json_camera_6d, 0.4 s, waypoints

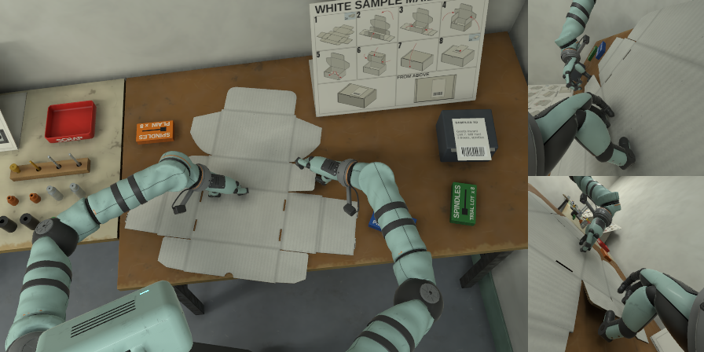R 111 -6 1286, -30 18 94, -81 -57 -15, 22, tips 14 16 89, 13 65 91, 5 37 62. L -87 48 1307, 11 29 95, -99 6 9, 26, tips 14 -12 91, 13 -66 91, 5 -36 62. Base. Camera 1189, -9 -43 -90
{"right": {"position": [0.111, -0.006, 1.286], "rotation": [-0.510, 0.798, -0.320, -0.806, -0.574, -0.147], "gripper": 0.022, "thumb": [0.014, 0.016, 0.089], "index": [0.013, 0.065, 0.091], "middle": [0.005, 0.037, 0.062]}, "left": {"position": [-0.087, 0.048, 1.307], "rotation": [0.030, 0.954, -0.300, -0.994, 0.061, 0.093], "gripper": 0.026, "thumb": [0.014, -0.012, 0.091], "index": [0.013, -0.066, 0.091], "middle": [0.005, -0.036, 0.062]}, "base": [0.000, 0.000, 0.000]}

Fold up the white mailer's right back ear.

{"right": {"position": [0.107, -0.007, 1.287], "rotation": [-0.510, 0.795, -0.328, -0.794, -0.582, -0.176], "gripper": 0.023, "thumb": [0.017, 0.015, 0.089], "index": [0.013, 0.065, 0.091], "middle": [0.005, 0.037, 0.062]}, "left": {"position": [-0.086, 0.053, 1.317], "rotation": [0.030, 0.953, -0.302, -0.994, 0.062, 0.094], "gripper": 0.028, "thumb": [0.015, -0.013, 0.093], "index": [0.012, -0.070, 0.093], "middle": [0.005, -0.036, 0.062]}, "base": [0.000, 0.000, 0.000]}
